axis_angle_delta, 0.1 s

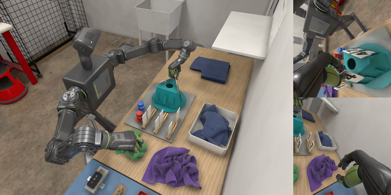R 506 -376 322, 20 16 -97, 74 62 26, 21, tips 15 29 124, 23 65 125, 6 65 125, -10 40 66, -22 40 59. L 501 239 216, 27 -30 -92, 89 45 11, 0, tips 15 -40 123, 24 -51 125, 6 -53 124, -10 -42 56, -22 -41 51. Base. Camera 749 -729 1020, -31 64 -70, 92 40 -4

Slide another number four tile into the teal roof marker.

right position: 0.1 -0.1 -0.1; gripper: 2.1; thumb: 0.0 0.0 0.0; index: 0.0 0.0 0.0; middle: 0.0 0.1 0.0; ring: 0.0 -0.1 0.0; little: 0.0 0.0 0.0
left position: 0.3 -0.5 -0.2; rotation: 0.92 0.28 0.28 2.3; gripper: 0.0; thumb: 0.7 -4.3 -2.8; index: -0.7 2.4 -1.3; middle: -0.2 1.9 -1.3; ring: 0.0 0.0 0.0; little: 0.0 0.0 0.0
base: 0.0 0.0 0.0
